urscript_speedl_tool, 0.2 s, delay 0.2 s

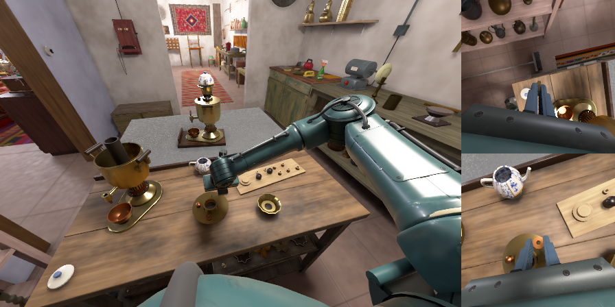R -42 468 390, -11 87 49, 98 0 21, 21. L -555 321 168, -25 97 5, 20 0 98, 5. Base. Head -14 38. Camera 548, 0 62 79, 100 0 0

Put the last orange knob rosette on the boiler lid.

speedl(in_tool([-0.003, -0.007, 0.002, 0.00, 0.00, 0.00]), a=5) # right
rq_move(254) # right
speedl(in_tool([0.000, 0.000, 0.000, 0.00, 0.00, 0.00]), a=5) # left
rq_move(255) # left
set_base([0.000, 0.000, 0.00])
set_head([0.00, 0.00])
